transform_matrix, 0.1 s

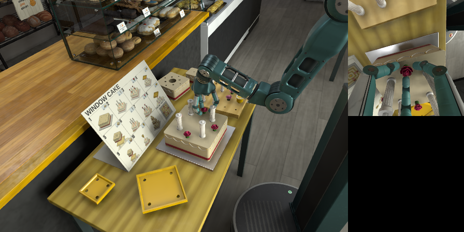R 419 -182 87, -3 8 -100, -34 94 9, 35, tips 0 -26 152, 23 13 152, -23 13 152. Base. Camera 442 666 782, 10 -75 -65, -100 -7 -7
matrix: -0.940 -0.339 -0.033 0.419 -0.341 0.937 0.084 -0.182 0.003 0.090 -0.996 0.087; gripper: 0.035; thumb: 0.000 -0.026 0.152; index: 0.023 0.013 0.152; middle: -0.023 0.013 0.152
base: 0.000 0.000 0.000

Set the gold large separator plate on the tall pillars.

matrix: -0.940 -0.339 -0.033 0.419 -0.341 0.936 0.083 -0.182 0.003 0.090 -0.996 0.103; middle: -0.022 0.013 0.152
